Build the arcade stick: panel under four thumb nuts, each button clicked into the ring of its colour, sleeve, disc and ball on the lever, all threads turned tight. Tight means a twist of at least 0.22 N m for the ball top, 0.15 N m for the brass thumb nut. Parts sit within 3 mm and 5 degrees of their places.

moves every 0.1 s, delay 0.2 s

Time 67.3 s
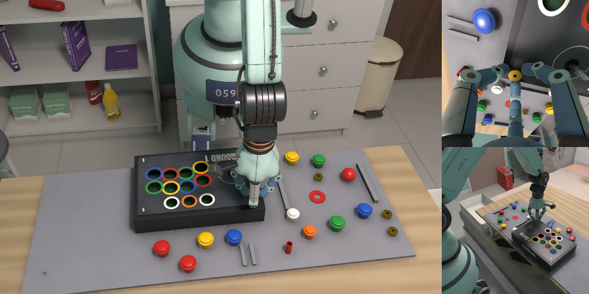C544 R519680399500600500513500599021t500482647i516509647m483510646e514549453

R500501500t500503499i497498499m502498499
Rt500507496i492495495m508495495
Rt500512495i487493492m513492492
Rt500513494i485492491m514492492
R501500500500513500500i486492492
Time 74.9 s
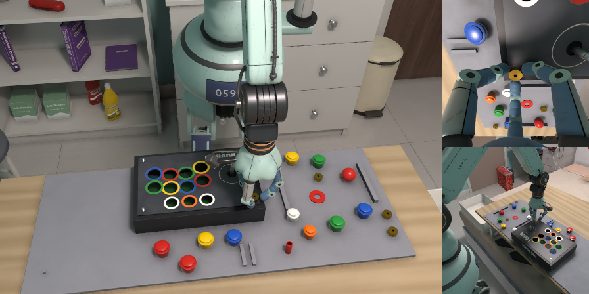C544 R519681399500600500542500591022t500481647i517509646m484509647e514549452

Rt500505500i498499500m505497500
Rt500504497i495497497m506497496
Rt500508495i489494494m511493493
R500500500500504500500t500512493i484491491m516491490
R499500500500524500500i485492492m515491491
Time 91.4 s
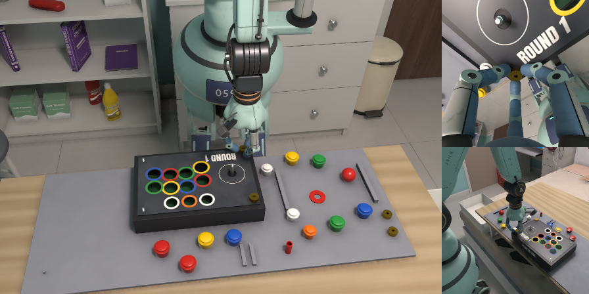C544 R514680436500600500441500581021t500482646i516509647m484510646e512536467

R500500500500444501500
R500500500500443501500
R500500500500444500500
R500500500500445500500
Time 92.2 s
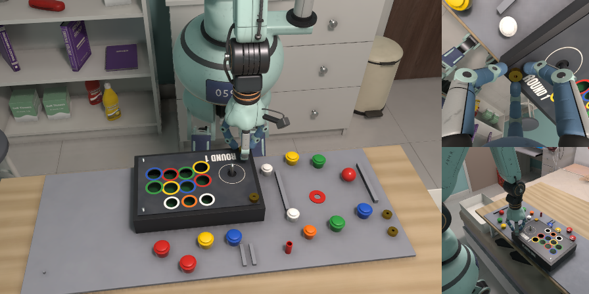C544 R514680436500600499426499433029t500478646i520511647m481511646e512536467

R500500500501444500500
R500500500500444501500
R500500500500444501500
R500500500500443501500
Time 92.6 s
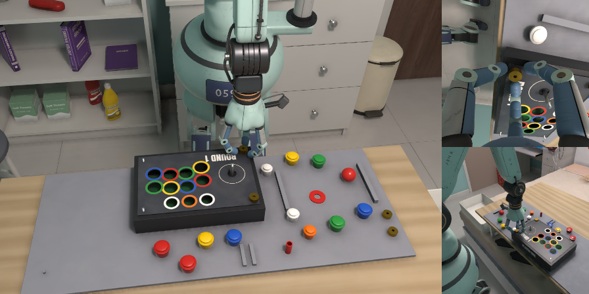C544 R514680436500600500499500400029t500478646i520511647m481511646e512536467

R500500500500444500500
R500500500500444500500
R500500500500444501500
R500500500500444501500
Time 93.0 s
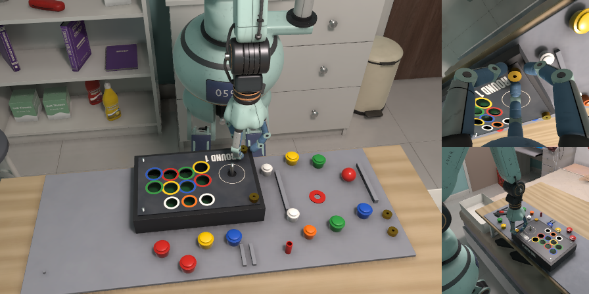C544 R514680436500600499566499425029t500478646i520511647m481511646e512536467

R500500500500444501500
R500500500500445501500
R500500500500444501500
R500500500500445501500
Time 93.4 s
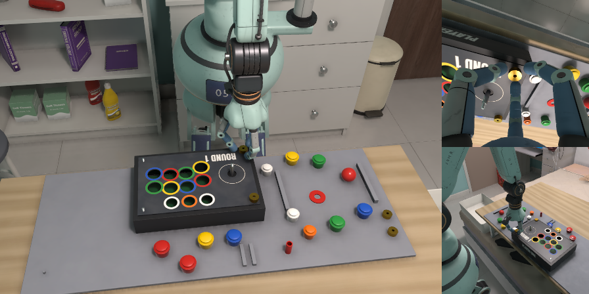C544 R514680436500600499599500510029t500478646i520511647m481511646e512536467

R500500500501444500500
R500500500501444500500
R500500500500444501500
R500500500499448501500
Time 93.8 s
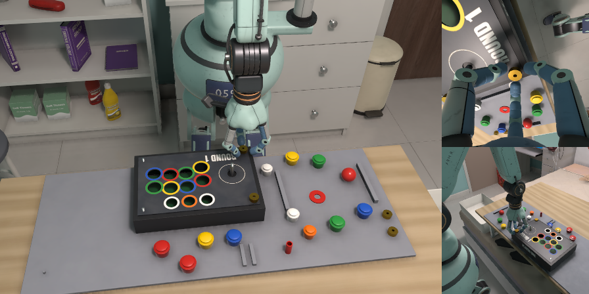C544 R514680436500600500560500580029t500478646i520511647m481511646e512537466

R500500500500467500500
hold
R500500500500498500500
hold
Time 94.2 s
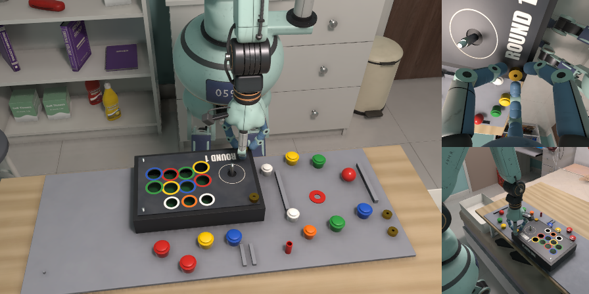C544 R514680436500600500514500599029t500478646i520511647m481511646e512536467

hold
Rt500504500i496497500m503498500
hold
Ri496497500m503498500
Rt500504501i495497500m504498501
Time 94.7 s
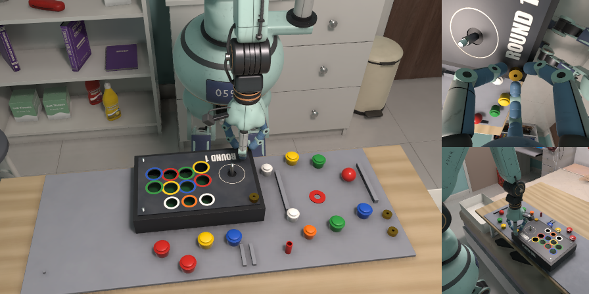C544 R514680436500600500513500599026t500480646i518510647m482511646e512536467

Ri495498500m504498501
Rt500504500i499500500m504497500
Rt500500499m505497499
Rt500504498i494496497m505497497
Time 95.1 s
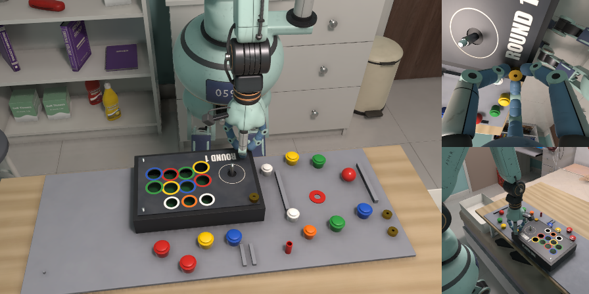C544 R514680436500600500514500599018t500483647i515508648m485509647e512536467

Rt500508496i488493494m510494494
Rt500510496i486492493m511494494
R500500500500504500500
R500500500500523500500
R500500500500544499500
R499500500500555499500
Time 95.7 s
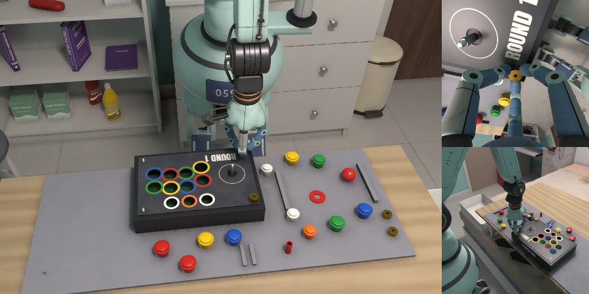C544 R514680436500600500520500598015t500484646i514508647m487508647e512537467

R499500500500556500500t500510496i486492493m512493494
R500500500500556500500t500511495i485491492m514492492
R500500500500556500500t500512494i484490491m515491491
R499500500500557499500
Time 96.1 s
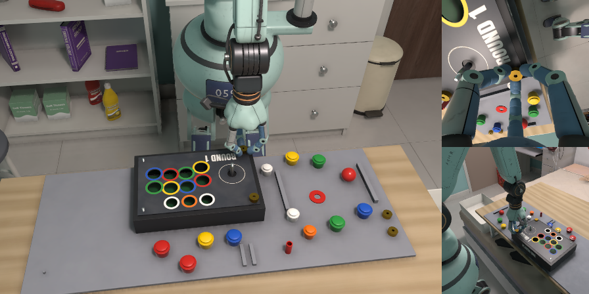C544 R514680436500600500583500555015t500485647i514508647m487508647e512537466

R499500500500557499500
R500500501500556500500
R500500501500555500500
R500500501500555499500
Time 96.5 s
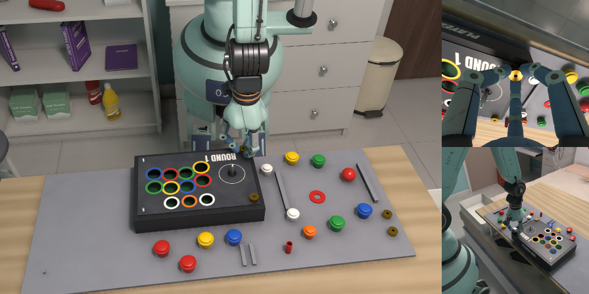C544 R514680435500600500597500474015t500485646i514508647m487508647e512537466

R500500501500556499500
R500500501500557500500
R500500500500556500500
R500500500500555499500
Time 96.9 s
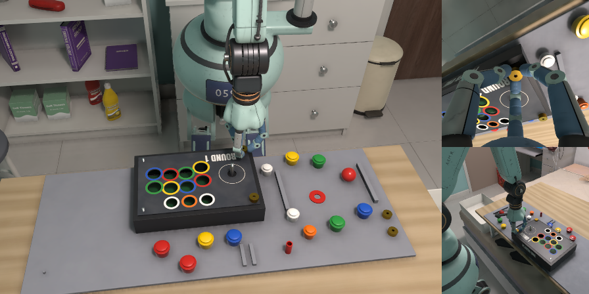C544 R514681436500600500546500411015t500485646i514508647m487508647e512537466

R500499500500556499500
R500499500500556500500
R501500500500556500500
R501500500499556500500
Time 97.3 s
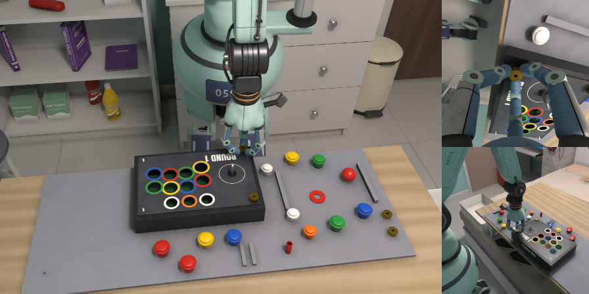C544 R514680436500600500465500406015t500485646i514507647m487508647e512537466

R500499500499556500500
R500499500500556499500
R500500500500555499500
R500500500500556500500
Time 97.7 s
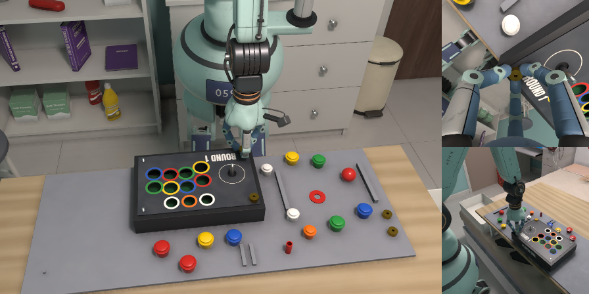C544 R514680436500600500407500462015t500485646i514507647m487508646e512537467

R501499500500556500500
R500499500500556499500
R500500500500557499500
R500500500500555500500i483491490
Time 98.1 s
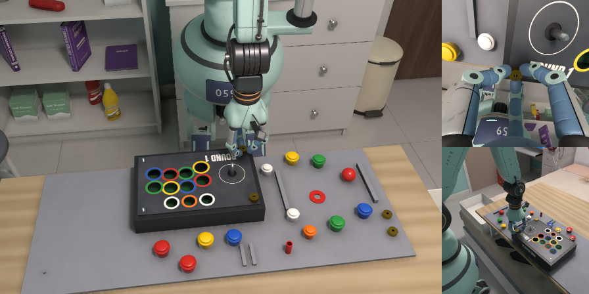C544 R514681436500600500410500544015t500485646i514507647m487508646e512537466

R500499500500552500500
R500499500500533500500
R500500500500513500500
Rt500510496i485492492m512494493
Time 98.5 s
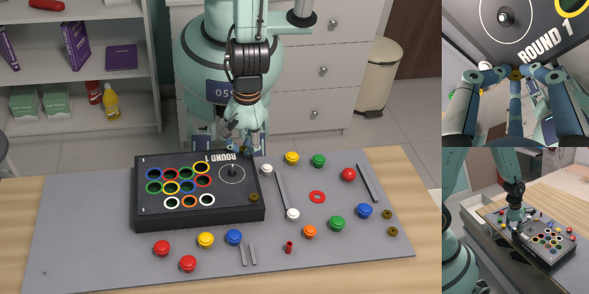C544 R514681436500600500465500594015t500485646i514507647m487507646e512537466

Rt500508497i487493494m510495495
Rt500506497i490495495m508496496
Rt500502499i497498499m503498499
R500500500500496500500t500499500i501500500m499500500
R500500500500477500500t500497500i503502500m497501500
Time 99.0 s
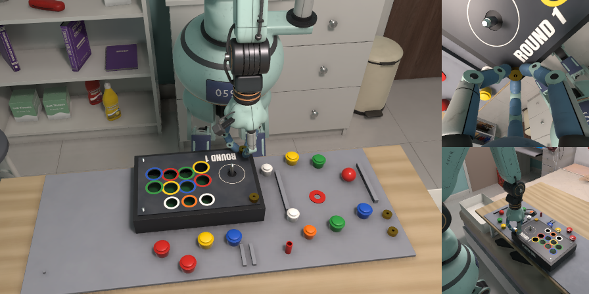C544 R514681436500600500470500595015t500484647i514508647m487508647e512537466

R500500500500456501500t500495499i504502499m496502499
R499500500500446501500t500494499i505503499m494504499
R500500500500444500500t500496500m496503500
R500500500500445500500i502502500
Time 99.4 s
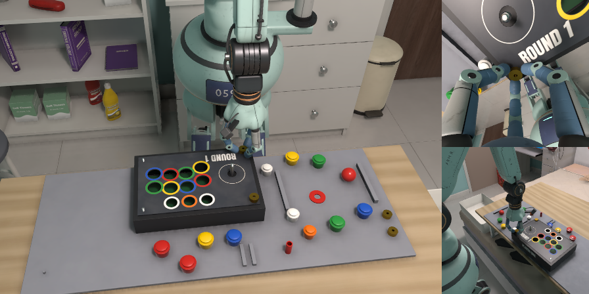C544 R514680436500600500440500580021t500481647i517509647m485509647e512537467

R500500500500444500500
R500500500500444501500
R499500500500443501500
R500500500500445500500
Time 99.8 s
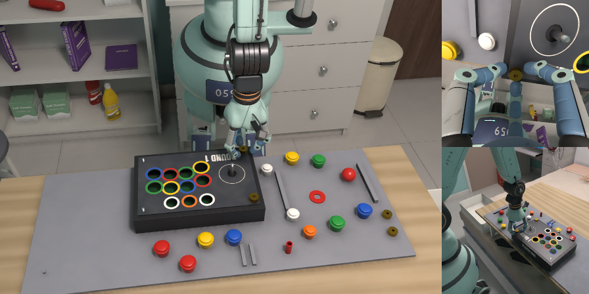C544 R514680436500600499400500500030t500477646i520512647m481511646e512536467

R500500500500445500500
R500500500500444501500
R500500500500444501500
R500500500501445501500
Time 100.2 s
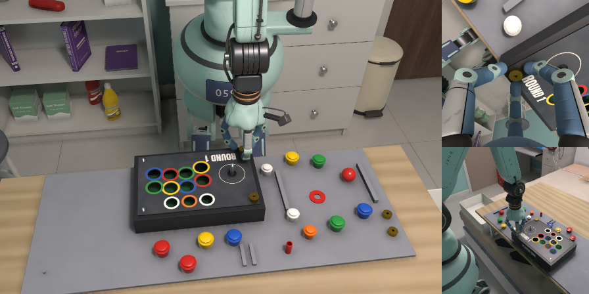C544 R514680436500600499426500433030t500477647i520512647m481511646e512536467

R500500500501444501500
R500500500500444500500
R500500500500444500500
R500500500500444501500
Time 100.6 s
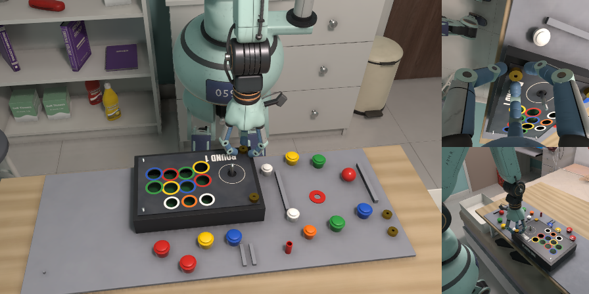C544 R514680436499600500500500400030t500477647i520512647m481511646e512536467

R500500500500444501500
R500500500500444500500
R500500500500443500500
R500500500500444501500
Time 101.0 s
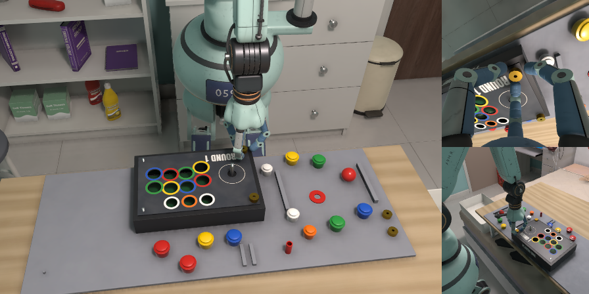C544 R514680436500600499580500440030t500477647i520512647m481511646e512536467

R500500500500445501500
R500500500500445501500
R500500500500444501500
R500500500500443501500
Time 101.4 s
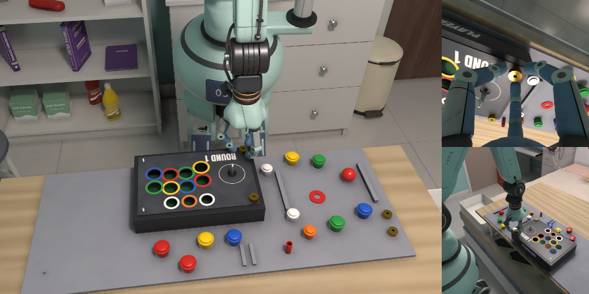C544 R514680436500600499598500519030t500477647i520512647m481511646e512536467

R500500500500444501500
R500500500500444500500
R500500500500447500500
R500500500500467500500
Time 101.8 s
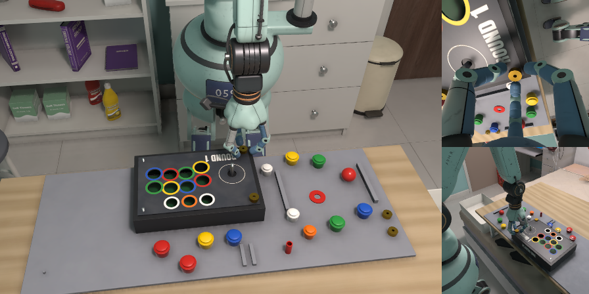C544 R514680436500600499551501586030t500477647i520512647m481511646e512536467

R500500500500488501500
hold
R500500500500500500500
hold
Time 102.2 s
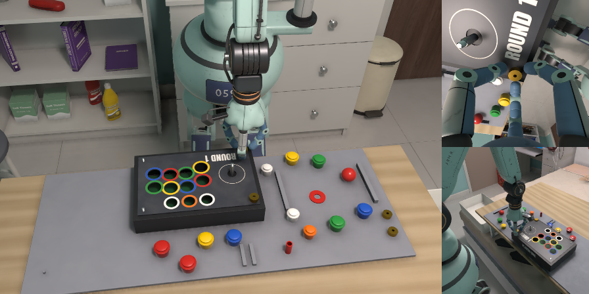C544 R514680436500600499514501599030t500477647i520512647m481511646e512536467

hold
Rt500505500i496497500m504497500
hold
Rt500505500i496497500m504497500
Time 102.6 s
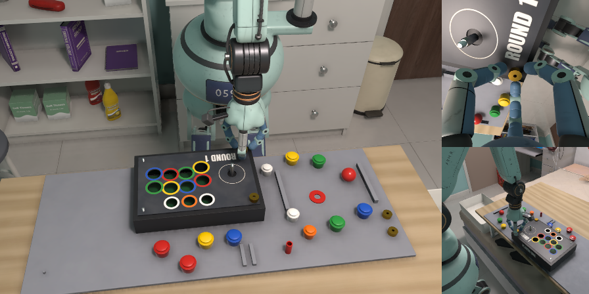C544 R514680436500600499514501599028t500478647i519511647m481511647e512536467

Rt500505500i495497500m504498500
Rt500505500i495498500m504498500
Rt500500499i495497500m505498500
Rt500503498i496498498m503498498
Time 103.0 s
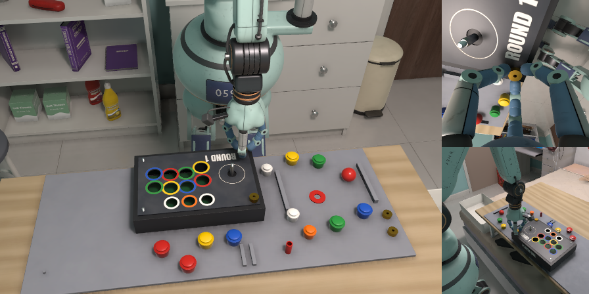C544 R514680436500600499514501599017t500484647i515508647m486508647e512536467

Rt500508496i491494494m509495494
Rt500513495i486492491m514492492
Rt500513495i485491491m515492492
R500500500500504500500t500512494
R500500500500523500500t500510495i487493493m512492493
